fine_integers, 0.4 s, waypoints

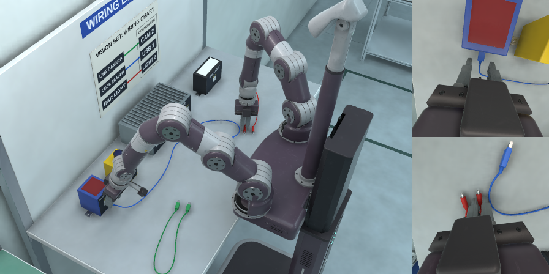R 306 -288 834, -8 15 -98, 89 45 0, 11. L 515 340 903, 32 1 -95, 1 -100 0, 38. Base. Camera -277 1141 2312, 33 -62 -71, -87 -49 2
30639,-28814,83430,-15632,-25443,-1319,1066,51530,34032,90298,-30951,-118,-5075,3787,0,0,0

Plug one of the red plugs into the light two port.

32064,-28782,87909,-16713,-24786,-1412,0,51549,33991,90298,-30931,-144,-5079,3787,7,-2,0
